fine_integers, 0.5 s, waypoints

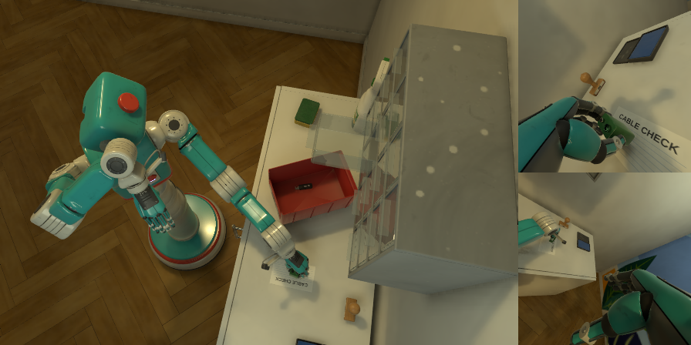R 301 23 374, 0 0 -100, 100 0 0, 63, tips 10 -8 81, 14 69 82, 3 70 83, -8 70 80, -19 69 68. L 541 232 64, 13 -13 -98, -90 -43 -6, 22, tips 11 -15 82, 13 -47 83, 3 -46 83, -8 -40 80, -18 -41 72. Camera 616 81 1137, -33 20 -92, 54 84 -1
30058,2341,37435,22210,22210,-100,6340,982,-762,8133,1394,6942,8211,259,6984,8272,-829,7006,8028,-1858,6864,6761,54121,23186,6355,26010,-16599,2800,2174,1102,-1468,8195,1335,-4691,8264,305,-4574,8290,-843,-3985,8029,-1806,-4070,7245

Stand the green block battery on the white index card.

29980,2394,36718,22209,22217,-98,6340,982,-761,8133,1394,6941,8211,259,6984,8273,-830,7005,8029,-1858,6863,6762,54106,23231,5744,26015,-16590,2810,686,1245,-3186,7685,1393,-3612,7981,271,-3907,8081,-844,-3993,8031,-1802,-4068,7247
